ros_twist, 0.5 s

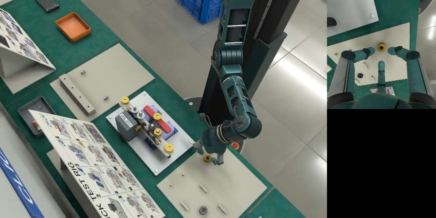R 325 233 65, 0 0 -100, -71 71 -1, 37, tips 0 -27 152, 23 13 152, -23 13 152. Base. Camera 732 405 1051, -35 -37 -86, -76 65 3

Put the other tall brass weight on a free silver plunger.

twist: {linear: {x: 0.001, y: 0.001, z: -0.013}, angular: {x: 0.00, y: 0.00, z: 0.00}}
gripper: {position: 0.037}
thumb: {thumb_x: 0.000, thumb_y: 0.000, thumb_z: 0.000}
index: {index_x: 0.000, index_y: 0.000, index_z: 0.000}
middle: {middle_x: 0.000, middle_y: 0.000, middle_z: 0.000}
cmd_vel: {linear: {x: 0.000, y: 0.000}, angular: {z: 0.000}}
